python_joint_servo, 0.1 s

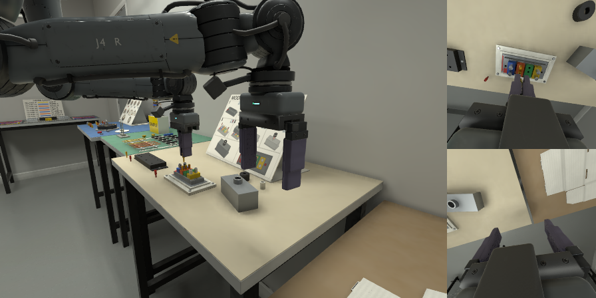R joints -21 -8 24 123 6 -101 -23, 268 -369 155, 0 0 -100, -14 -99 0, 94. L joints -4 -1 -31 96 -39 -95 69, 319 6 100, 0 1 -100, 0 -100 -1, 6. Torso joints 671. Base. Camera 2 -600 280, 59 77 -25, 79 -61 -2
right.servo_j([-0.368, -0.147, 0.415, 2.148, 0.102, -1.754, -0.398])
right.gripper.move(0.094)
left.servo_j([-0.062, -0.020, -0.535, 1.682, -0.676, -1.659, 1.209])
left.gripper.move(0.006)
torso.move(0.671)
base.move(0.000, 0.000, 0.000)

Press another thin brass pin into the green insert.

right.servo_j([-0.368, -0.148, 0.415, 2.148, 0.102, -1.755, -0.399])
left.servo_j([-0.024, -0.011, -0.605, 1.617, -0.645, -1.609, 1.250])
left.gripper.move(0.000)
